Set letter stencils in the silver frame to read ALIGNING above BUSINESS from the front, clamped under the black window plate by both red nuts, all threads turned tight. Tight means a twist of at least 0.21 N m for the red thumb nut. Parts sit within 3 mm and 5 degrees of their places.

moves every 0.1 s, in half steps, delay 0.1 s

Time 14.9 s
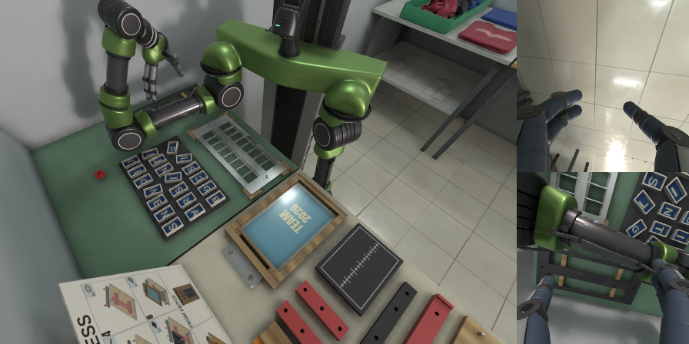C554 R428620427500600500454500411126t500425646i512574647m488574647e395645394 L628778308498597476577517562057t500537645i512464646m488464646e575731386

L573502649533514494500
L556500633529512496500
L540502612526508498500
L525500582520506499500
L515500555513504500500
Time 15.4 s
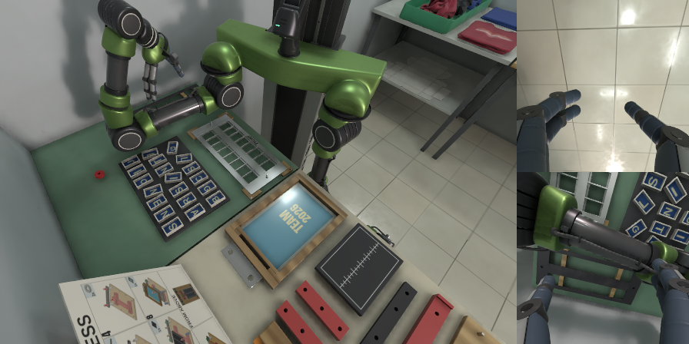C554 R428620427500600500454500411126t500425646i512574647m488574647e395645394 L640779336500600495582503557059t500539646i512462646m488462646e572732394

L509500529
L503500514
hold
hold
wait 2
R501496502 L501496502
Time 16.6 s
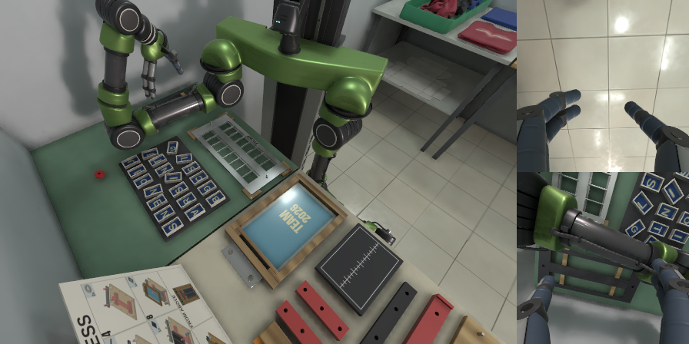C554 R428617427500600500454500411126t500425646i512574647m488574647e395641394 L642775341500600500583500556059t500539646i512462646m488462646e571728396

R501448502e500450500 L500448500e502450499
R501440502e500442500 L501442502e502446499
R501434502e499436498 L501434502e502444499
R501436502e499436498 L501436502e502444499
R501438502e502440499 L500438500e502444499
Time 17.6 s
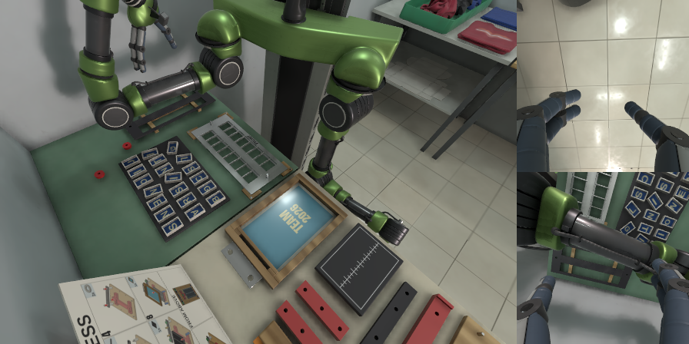C554 R428594427500600500454500411126t500425646i512574647m488574647e395620394 L642752341500600500583500556059t500539646i512462646m488462646e571708396

R501442502e502442499 L500442500e502444499
R501444502e502444499 L500444500e502444499
R501446502e502448499 L500446500e502444499
R501444502e502446499 L501444502e502444499
R501444502e502446499 L501444502e502444499
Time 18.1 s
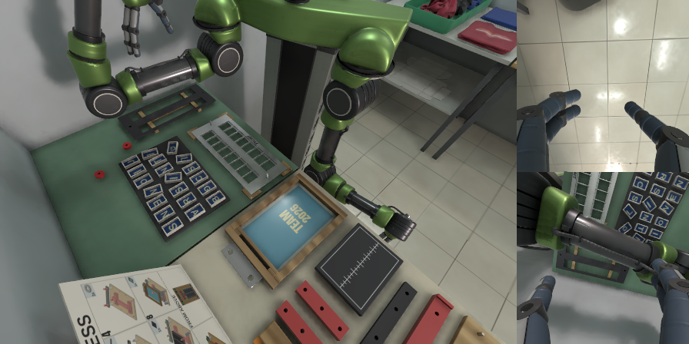C554 R428583427500600500454500411126t500425646i512574647m488574647e394609394 L642741341500600500583500556059t500539646i512462646m488462646e571697396

R501444502e502446499 L501444502e502444499
R501442502e501444497 L501444502e502444499
R503442501e502444499 L501444502e502444499
R503444501e502444499 L501444502e502444499
R502446504e502448499 L500446500e502444499
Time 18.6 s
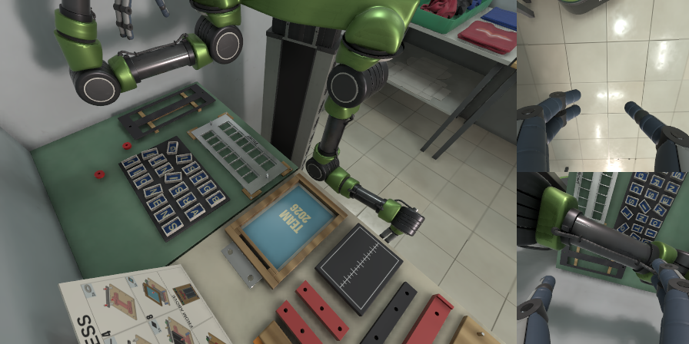C554 R428571427500600500454500411126t500425646i512574647m488574647e394597394 L642730342500600500583500556059t500539646i512462646m488462646e571686396

R502444504e500446500 L500444500e502444499
R502444504e500444500 L500444500e502444499
R501444502e502446499 L501444502e502444499
R501442502e502444499 L501442502e502444499
R501444502e502446499 L501444502e502444499
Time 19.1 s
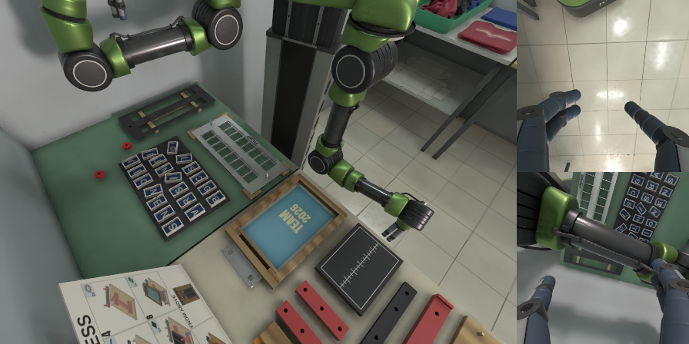C554 R428560427500600500454500411126t500425646i512574647m488574647e394586394 L642718341500600500583500556059t500539646i512462646m488462646e571674396

R501442502e502444499 L501444502e502444499
R501442502e502444499 L501444502e502444499
R501444502e502446499 L501446502e502444499
R502446504e502446499 L501444502e502444499
R502444504e502446499 L501442502e502444499
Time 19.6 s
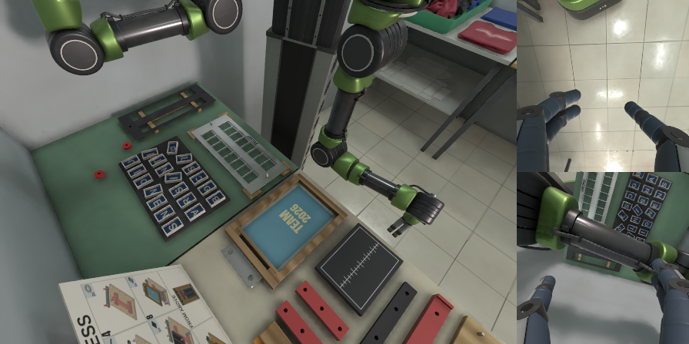C554 R427549427500600500454500411126t500425646i512574647m488574647e395574394 L642707341500600500583500556059t500539646i512462646m488462646e571663396

R502444504e502444499 L500442500e502444499
R501442502e502444499 L500442500e502444499
R501442502e502444499 L500444500e502444499
R501444502e502446499 L501446502e502444499
R501444502e502446499 L501446502e502444499
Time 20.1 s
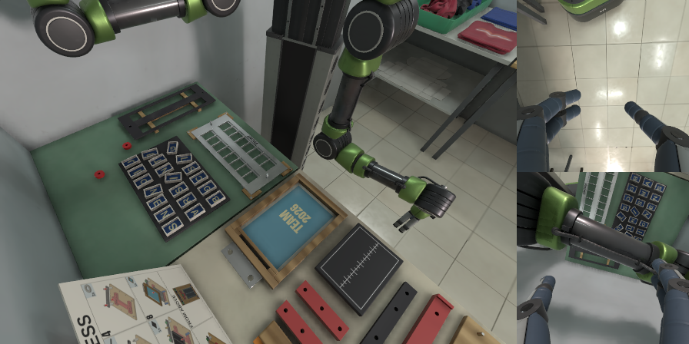C554 R427537427500600500454500411126t500425646i512574647m488574647e394563394 L642696341500600500583500556059t500539646i512462646m488462646e571652396

R502444504e502446499 L501444502e502444499
R502444504e502446499 L501444502e502444499
R502446504e502448499 L501446502e502444499
R501452502e502454499 L501452502e500444500
R501458502e502460499 L501458502e500446500
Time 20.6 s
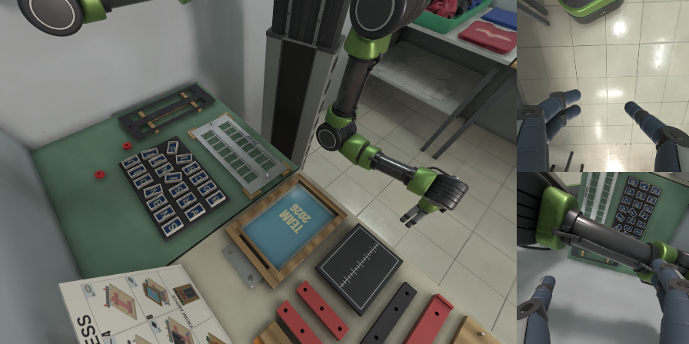C554 R428526427500600500454500411126t500425646i512574647m488574647e394552394 L642684341500600500583500556059t500539646i512462646m488462646e571640396

R503466501e502468499 L501466502e500456500
R504474503 L501476502e500470500
R502484504 L501484502e502484499
hold
R501496502
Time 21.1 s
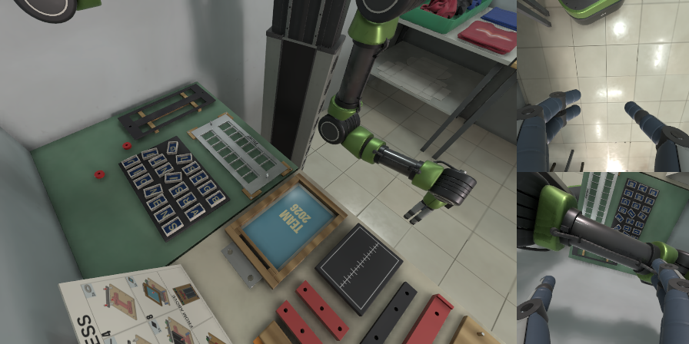C554 R428521427500600500454500411126t500425646i512574647m488574647e395545394 L642679341500600500583500556059t500539646i512462646m488462646e570632396

hold
hold
hold
R502496504 L501498502
R502488504e500490500 L501490502e502490499
R502476504e500478500 L501478502e502478499
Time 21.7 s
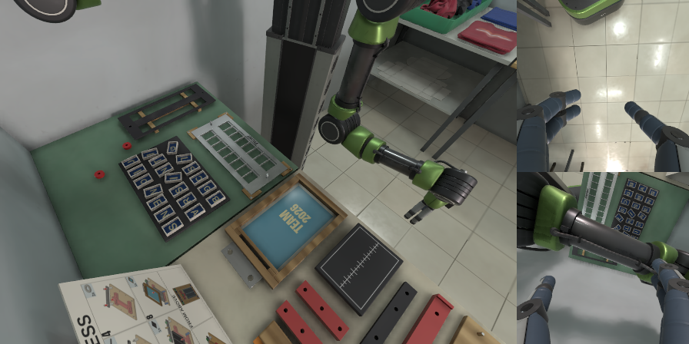C554 R428521426500600500454500411126t500425646i512574647m488574647e395545394 L642679341500600500583500556059t500539646i512462646m488462646e570632396

R501462502e502462499 L501462502e502462499
R501448502e501450497 L501448502e502452499
R501436502e501438497 L501436502e501446497
R502432504e501434497 L501434502e501444497
R502436504e501438497 L500438500e501444497
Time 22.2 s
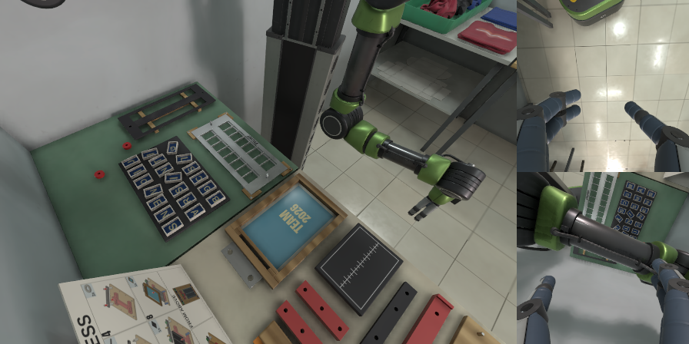C554 R427511426500600500454500411126t500425646i512574647m488574647e395534394 L642670342500600500583500556059t500539646i512462646m488462646e571623396

R502442504e502444499 L500442500e502444499
R502444504e502446499 L500444500e502444499
R501444502e502446499 L501442502e502444499
R501442502e502444499 L501442502e502444499
R501442502e501444497 L501442502e502444499
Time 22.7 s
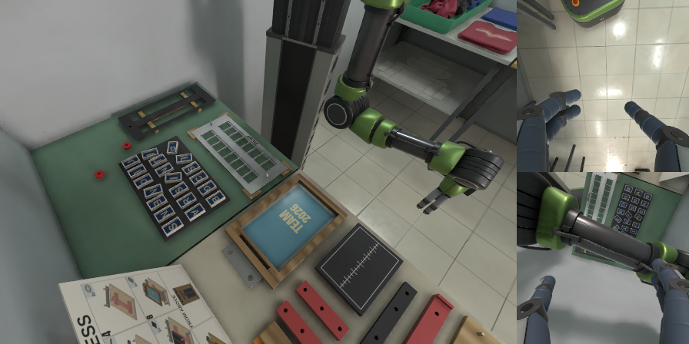C554 R427500427500600500454500411126t500425646i512574647m488574647e394525394 L642659341500600500583500556059t500539646i512462646m488462646e571613396

R502446504e502446499 L501446502e502444499
R502446504e502448499 L503446501e502444499
R502444504e502446499 L503444501e502444499
R502442504e501444497 L501442502e502444499
R504442503e501444497 L501442502e500444500
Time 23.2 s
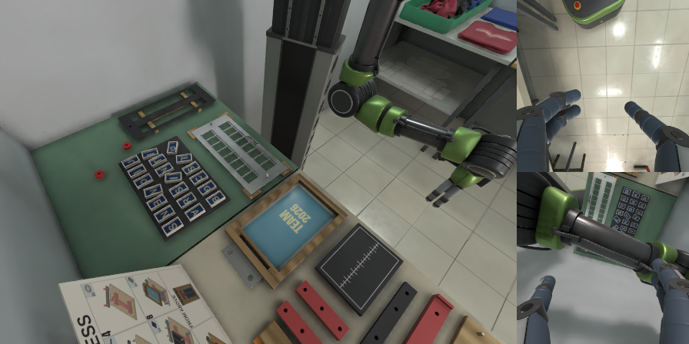C554 R427489427500600500454500411126t500425646i512574647m488574647e394514394 L642647341500600500583500556059t500539646i512462646m488462646e571602396

R504444503e501446497 L501444502e500444500
R501444502e501446497 L501446502e500444500
R501448502e502452499 L501450502e500444500
R501458502e502460499 L501458502e500446500
R502472504 L501472502e500460500
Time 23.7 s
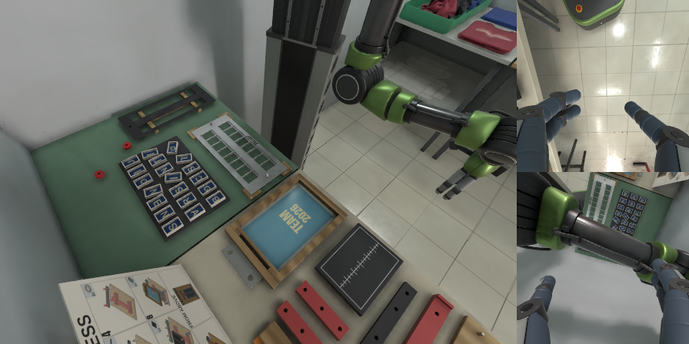C554 R427477426500600500454500411126t500425646i512574647m488574647e395501394 L642635341500600500583500556059t500539646i512462646m488462646e571588396

hold
hold
hold
hold
R505500504503500496500 L495498496500502500500
R509502509506502495500 L487500489500506500500
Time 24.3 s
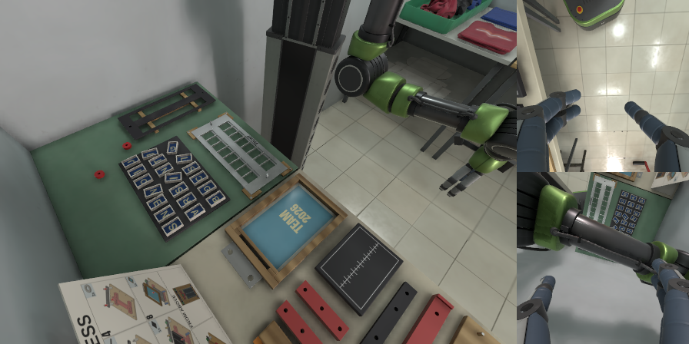C554 R427475427500600500454500411126t500425646i512574647m488574647e395499394 L642633341500600500583500556059t500539646i512462646m488462646e571586396

R516504514513502486500 L474500475500514500500
R523506522523504479500 L457500461500522500500
R531504529533504469500 L436502446500532500500
R538500534542504460500 L416502433498540501500
R544490536556504451500 L391504424498550501500
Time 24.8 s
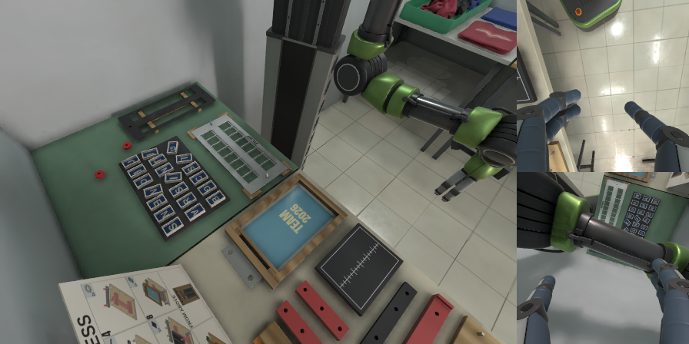C554 R431476430510599511453515413126t500425646i512574647m488574647e396505394 L636633336500600500588500547059t500539646i512462646m488462646e570586397

R547480539566504441500 L371504421498558501500
R544460533579504432500 L353506425498564501500
R540440524589504424500 L341506434498566501500
R522418502603500417500 L333506447498568501500
R501404477612498412500 L329506461499570503500
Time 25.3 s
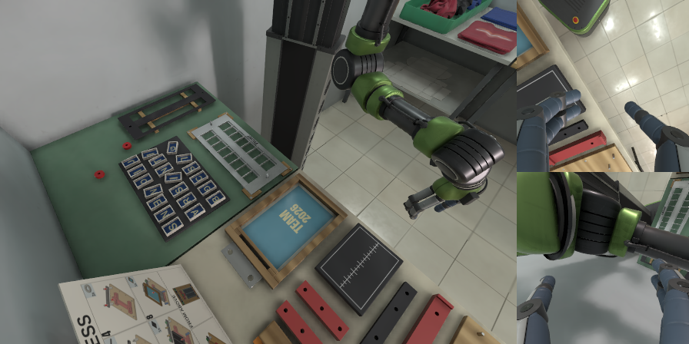C554 R441468438551565556472574439126t500425646i512574647m488574647e407534394 L606634319501600500600499504059t500539646i512462646m488462646e569586402

R473400440621494408500 L328506477499570503500
R449406407623492407500 L326506491499570503500
R427428373624490409500 L327506509499570503500
R411458350621488412500 L328506524499570503500
R402496332617486417500 L332506540500572504500
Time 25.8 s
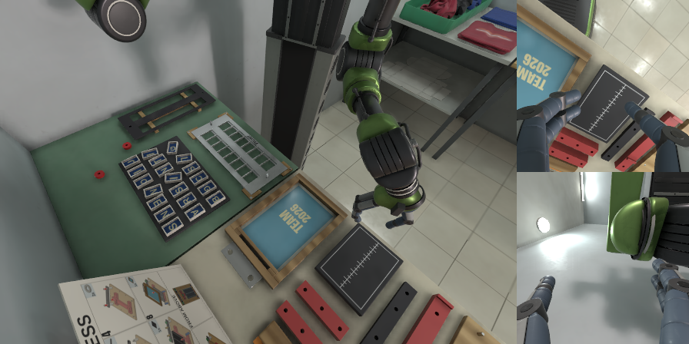C554 R436449425561477576526596508126t500425646i512574647m488574647e425561403 L574635315501600500592499461059t500539646i512462646m488462646e572585407

R400532324611486420500 L336506554500572504500
R404572320606484422500 L343506570500574504500
R410606323603484424500 L352506584501574502500
R424642332600484428500 L362506594501574502500
R437668344597484431500 L374508604501572502500
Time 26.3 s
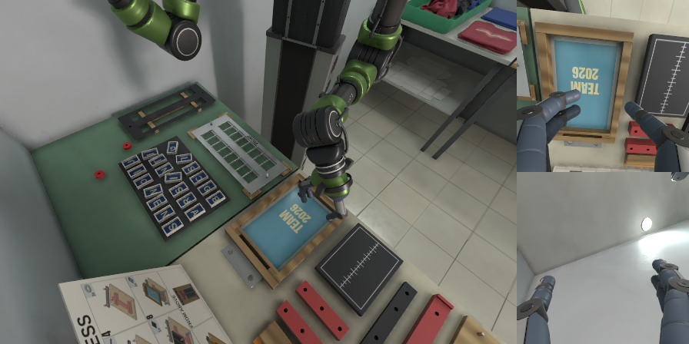C554 R414454389520407532562537570126t500425646i512574647m488574647e450580423 L541637325501600499561499421059t500539646i512462646m488462646e580584410

R453696362596486434500 L393506605502566504500
R469714379593486436500 L410506601502560504500
R486732404591486437500 L433504589502550504500
R503742424588488439500 L450504573501540502500
R520750451587488441500 L468502555501530502500
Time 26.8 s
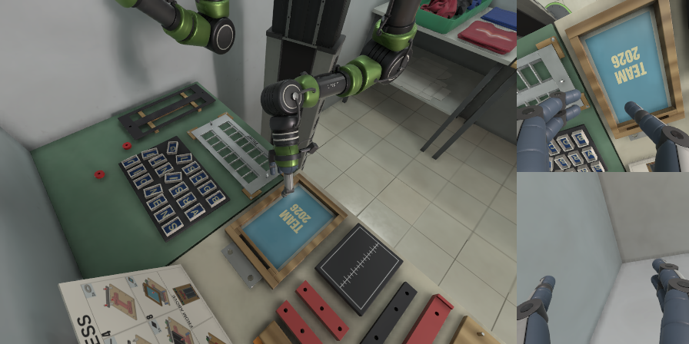C554 R403492359474409467552458574126t500425646i512574647m488574647e471586446 L519638345501600499521499402059t500539646i512462646m488462646e589583408

R534754475585488442500 L479502538503520501500
R550756505586488444500
R564754528584490445500 L497500511
R579746556583490448500
R590736577581492449500
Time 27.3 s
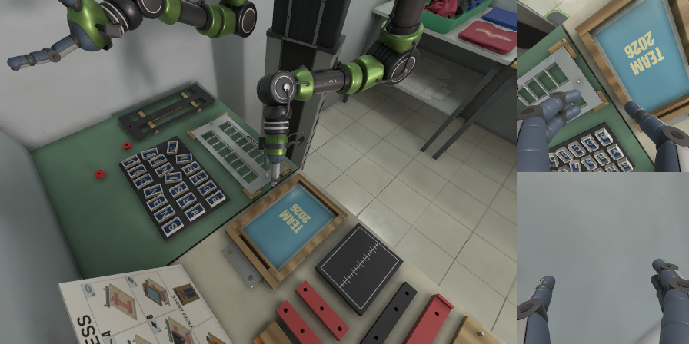C554 R409546353451460422519408535126t500425646i512574647m488574647e487582468 L515639353501600500506500400059t500539646i512462646m488462646e592583406

R601724603581492449500 L501498502
R608710624582492450500
R616686649583492452500
R624658670583492452500
R626624685582494455500
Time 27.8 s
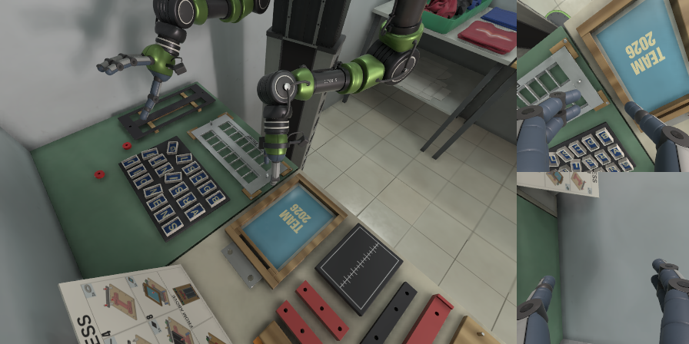C554 R429593373453526416484404479126t500425646i512574647m488574647e499572489 L515639353500600500506500400059t500539646i512462646m488462646e592583406

R623598693580494458500
R614574689575494463500
R603560681568496467500
R590548665561498470500
R578540649554498474500
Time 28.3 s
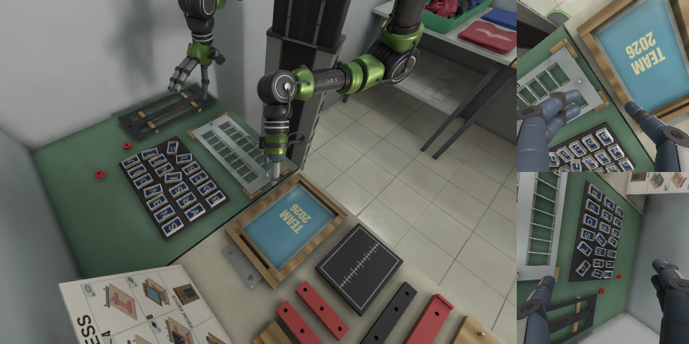C554 R454615412471577443463436433126t500425646i512574647m488574647e505556507 L515639353500600500506500400059t500539646i512462646m488462646e592583406

R565534629547498478500
R555528611540498481500
R545522591535498484500
R536518574527498486500
R525512552520500490500
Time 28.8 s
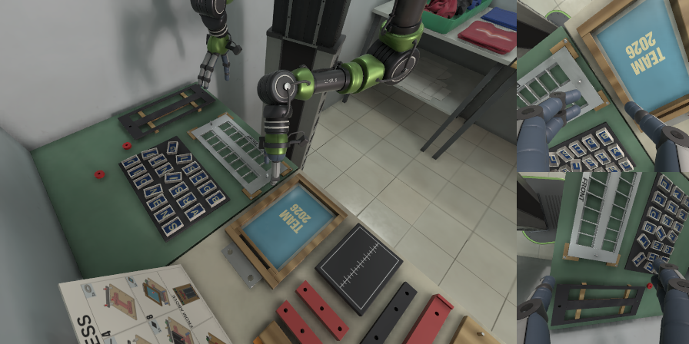C554 R468623439485595471456468416126t500425646i512574647m488574647e507546515 L515639353500600500506500400059t500539646i512462646m488462646e592583406

R518508534512500494500
R510504520
hold
R501502502502500499500
hold
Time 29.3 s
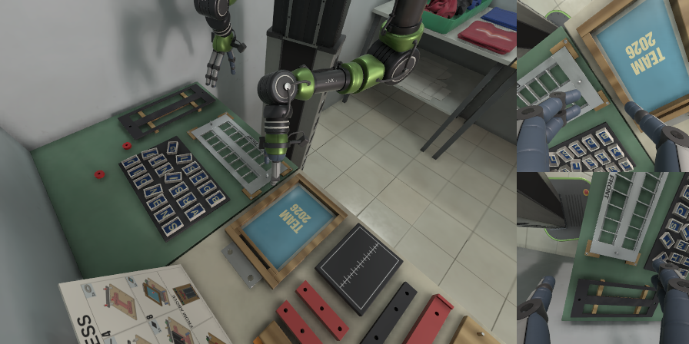C554 R472624447490597480455478413126t500425646i512574647m488574647e510544515 L515639353500600500506500400059t500539646i512462646m488462646e592583406

R499500498
hold
hold
hold
hold
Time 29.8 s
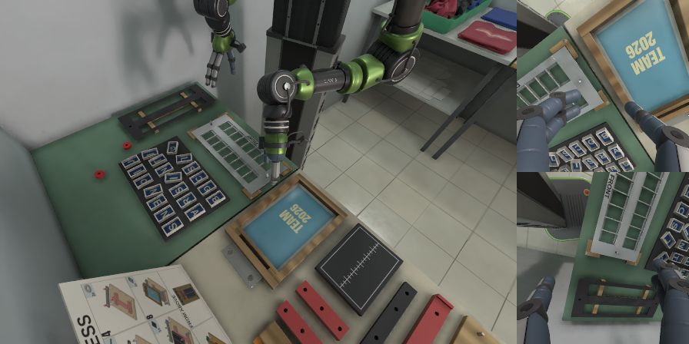C554 R472625447490598480455478413126t500425646i512574647m488574647e510544515 L515639353500600500506500400059t500539646i512462646m488462646e592583406

B500500498
B499502491
B499504480
B498506468
L502500499 B497508458
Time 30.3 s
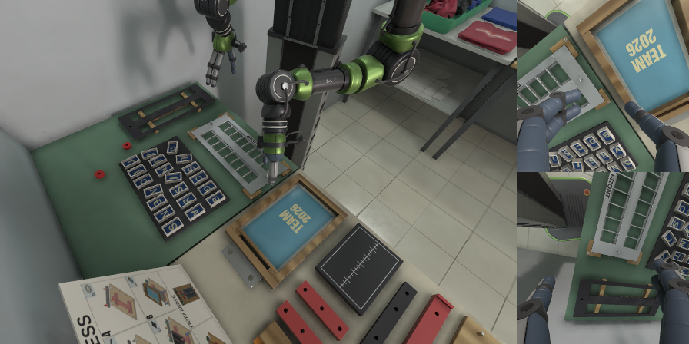C554 R473625448490598481453478415126t500425646i512574647m488574647e513544516 L513639353500600500504500400059t500539646i512462646m488462646e592583404

B497510448
B497511440
B496512432
B495514426
B495515421
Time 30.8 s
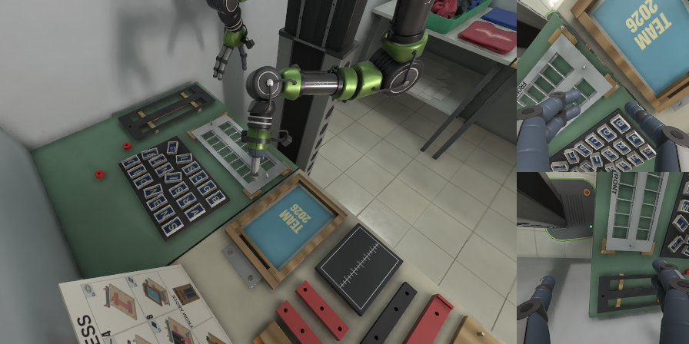C554 R481625458486598483438478425126t500425646i512574647m488574647e533544517 L503639357500600500485500401059t500539646i512462646m488462646e589583392

B496516418
B496516416
B496516416
B495515417
B495515419
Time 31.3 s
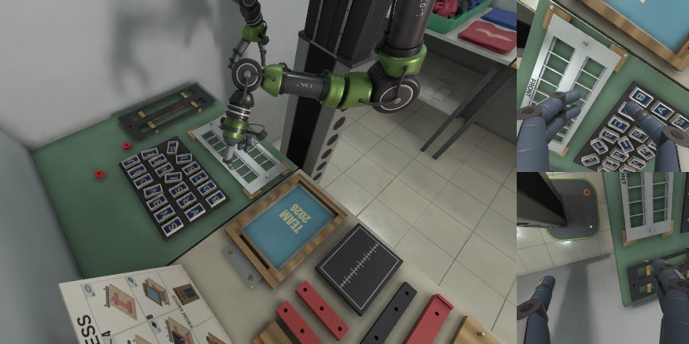C554 R496625469482598488419478446126t500425646i512574647m488574647e563544510 L488638366500600500457500410059t500539646i512462646m488462646e581583375

B495515423
B496514429
B497512437
B497510445
B497508453
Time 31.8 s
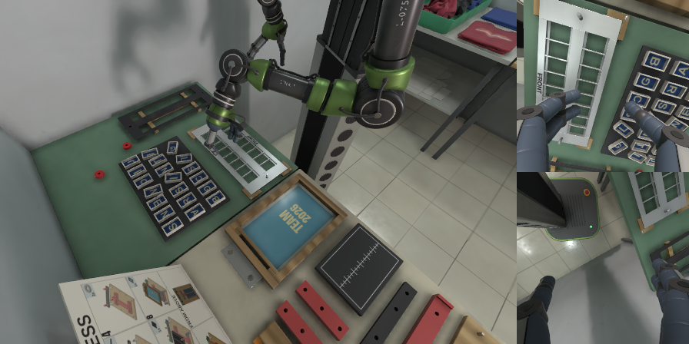C554 R514624475479598493407478471126t500425646i512574647m488574647e591544495 L477638379500600500433500425059t500539646i512462646m488462646e568583361

B498507463
B498505474
B499503486
hold
hold
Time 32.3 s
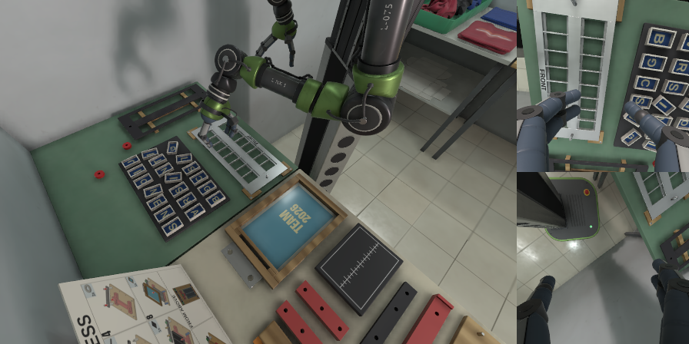C554 R520624476478598496404478481126t500425646i512574647m488574647e598544490 L474639384500600500426500433059t500539646i512462646m488462646e564583358

hold
L491526476500502500500
L482554447
L471590409500504500500
L462606384500506500500
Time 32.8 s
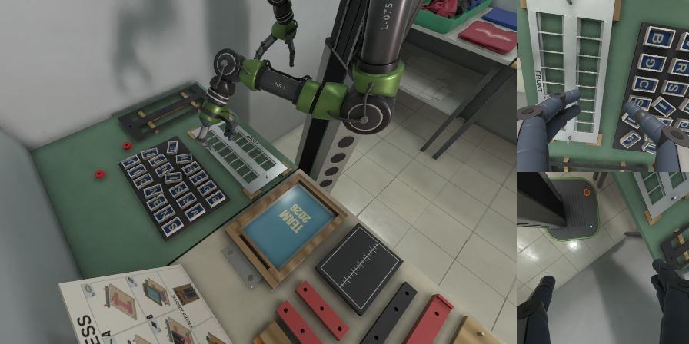C554 R520625477478598496404478481126t500425646i512574647m488574647e597544490 L472643380501600500426501433059t500539646i512462646m488462646e565583360

L459598369500508502500
L458576371
L469548402
L478528436498502502500
L490512469498502502500
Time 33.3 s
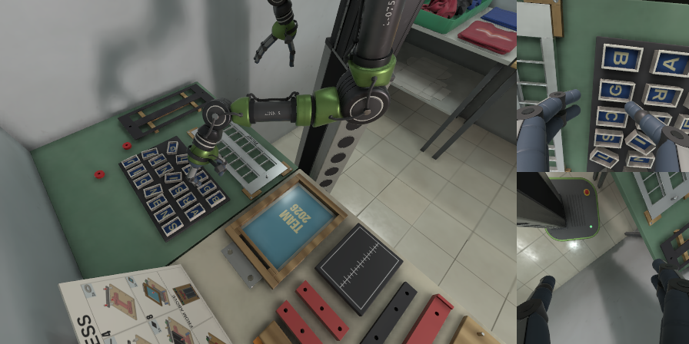C554 R520625476478598496404478481126t500425646i512574647m488574647e597544490 L465659358501600501423501436059t500539646i512462646m488462646e562584368

hold
hold
L500500500
hold
hold
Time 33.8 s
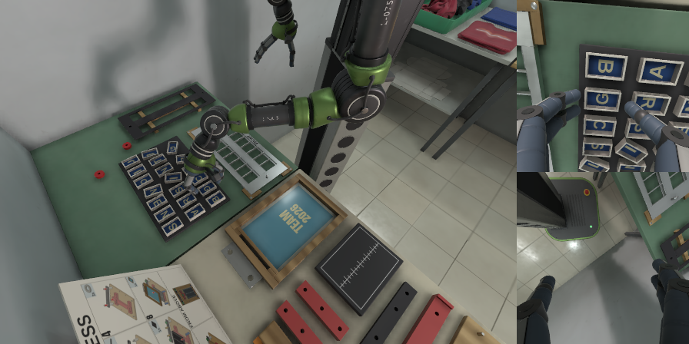C554 R520625476478598496404478481126t500425646i512574647m488574647e597544490 L464661354500600500423500436059t500539646i512462646m488462646e561584369

hold
L500510500
L502518500502502500500
L502524500
L500524500
L498518500
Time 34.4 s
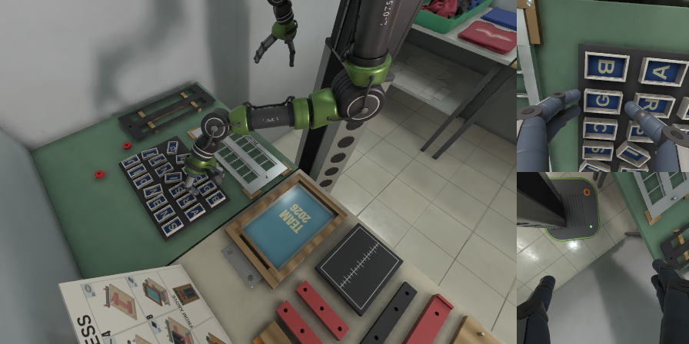C554 R520625476478598496404478481126t500425646i512574647m488574647e597544490 L464663354500600500422500437059t500539646i512462646m488462646e561584369

hold
L500504500
hold
hold
L500500500
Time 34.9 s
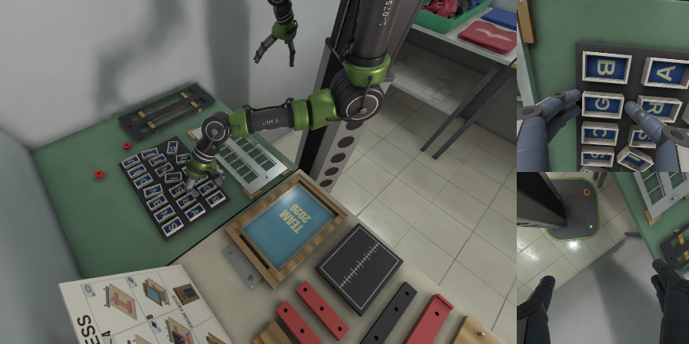C554 R520625477478598496404478481126t500425646i512574647m488574647e597544490 L464665354500600500422500437059t500538646i512462646m488462646e560584369

L500496502
hold
hold
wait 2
Lt500495500i500505501m500505501
hold
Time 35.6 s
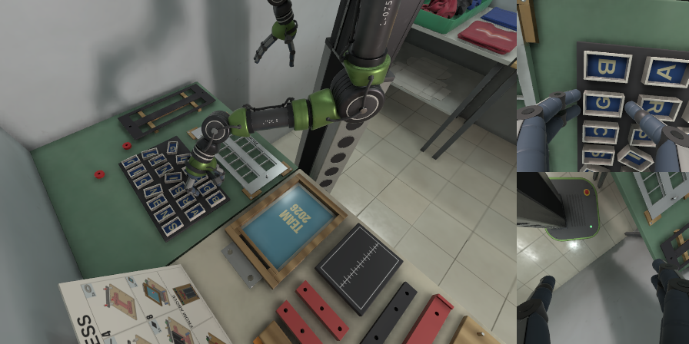C554 R520625476478598496404478481126t500425646i512574647m488574647e597544490 L464665355500600501422500437058t500538646i512463646m488463646e560584369

Lt500495500i500505500m500505500
Lt500498500i500505500m500505500
Lt500497499i500503499m500503499
Lt500492498i500506499m500506499
Lt500486497i500509498m500509498
Lt500486497i500510498m500510498
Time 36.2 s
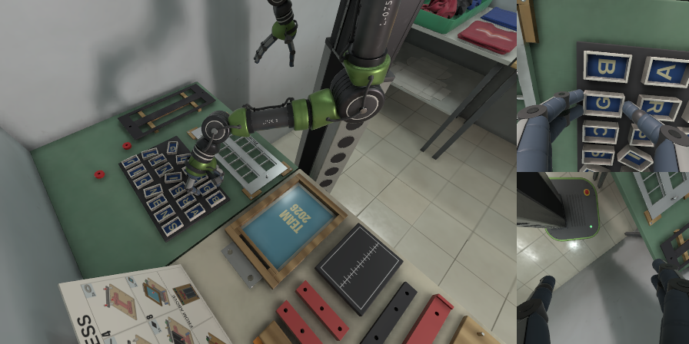C554 R520625476478598496404478481126t500425646i512574647m488574647e597544490 L464665354500600501422500437050t500534645i512467647m488467647e560584369

L500490500499500496500t500486497i500511498m500511498
L498472500496500489500
L498450502496496487500
L499436504496492489500
L503438507499480496500
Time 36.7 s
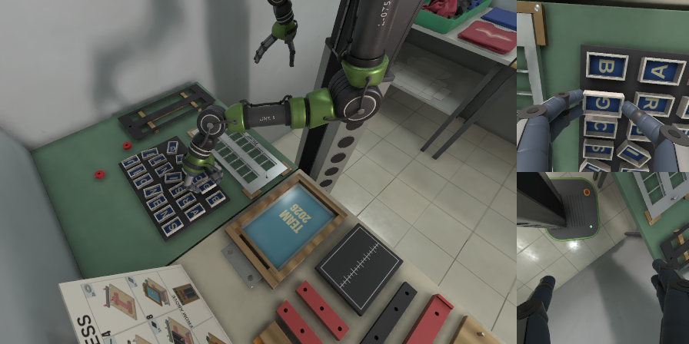C554 R520625476478598496404478481126t500425646i512574647m488574647e597544490 L464660354505600499423503436049t500533645i512467647m488467647e559584369

L506458511499470504500
L511478516502454511500
L514492521505442517500
L517498526506426522500
L518500530510414522500
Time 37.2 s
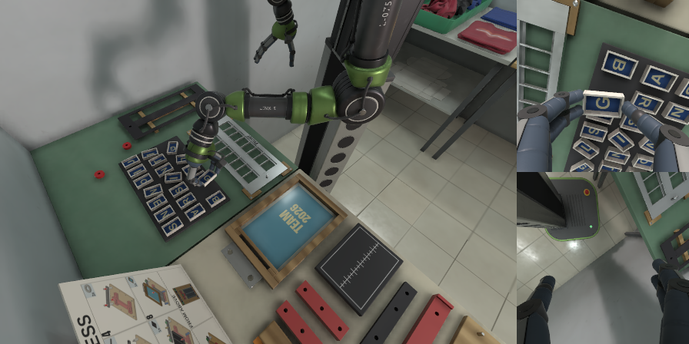C554 R520625476478598496404478481126t500425646i512574647m488574647e597544490 L466653358498600501448500415049t500533645i512467647m488467647e561584367

L520500535512406521500
L519500536515400519500
L519500536517398516500
L519500536520398512500
L519500536524398511500
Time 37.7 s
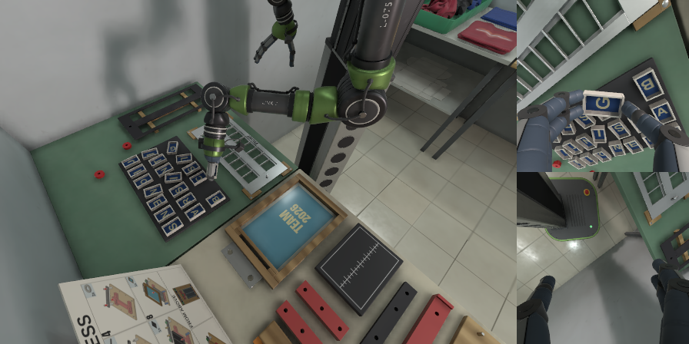C554 R520625476478598496404478481126t500425646i512574647m488574647e597544490 L469653365483598504506505400049t500533645i512467647m488467647e562584365

L519500538525398507500
L519500538527398505500
L519500538528400504500
L519500536530400502500
L519500536531400498500
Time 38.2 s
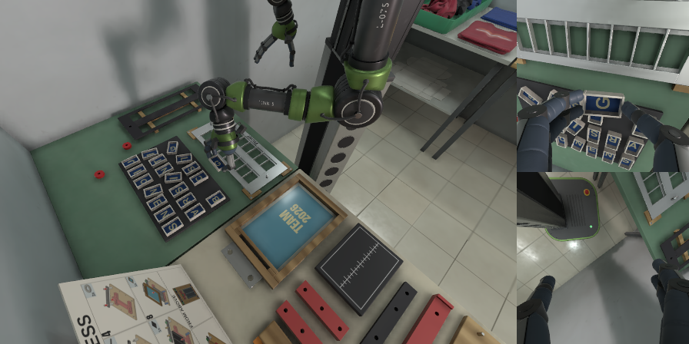C554 R520625476478598496404478481126t500425646i512574647m488574647e597544490 L474653373473596506573525437049t500533645i512467647m488467647e560584365

L521500537531400496500
L519500538532402494500
L519500538530402494500
L519500538530402492500
L517500536529406489500
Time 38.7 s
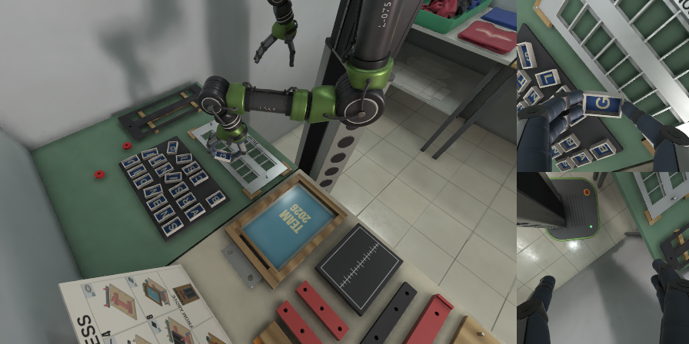C554 R520625476478598496404478481126t500425646i512574647m488574647e597544490 L478653381471596506596529505049t500533645i512467647m488467647e561584366

L518500534525412485500
L515500529520422482500
L511504525513434478500
L507516518509448477500
L504532513504462478500
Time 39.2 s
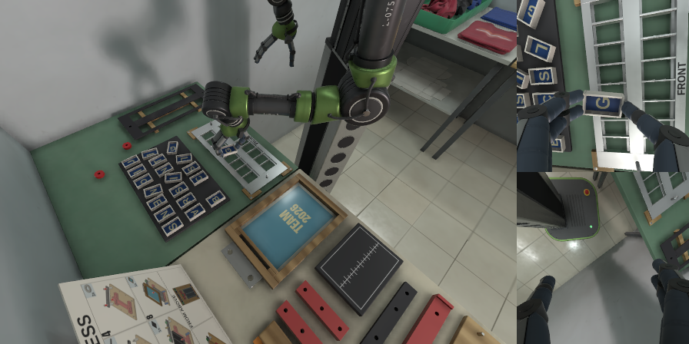C554 R520625476478598496404478481126t500425646i512574647m488574647e597544490 L481653387479598505583516554049t500533645i512467647m488467647e563583366

L502544509502476482500
L501544504501488486500
L500534502
L502520500
hold
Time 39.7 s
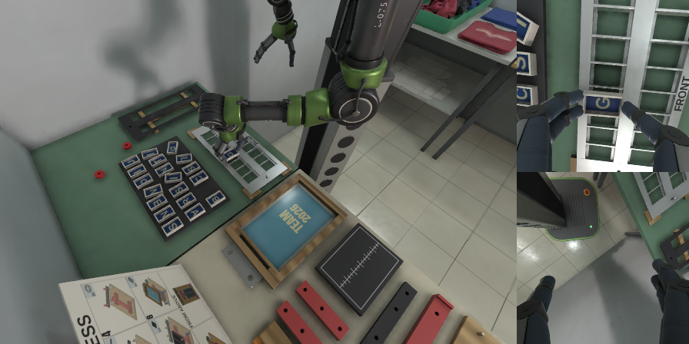C554 R520625476478598496404478481126t500425646i512574647m488574647e597544490 L481661388489599504576506565049t500533645i512467647m488467647e557585367

L500502500500500500500
hold
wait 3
L498502502498498500500
L497504504
L497508504498498502500
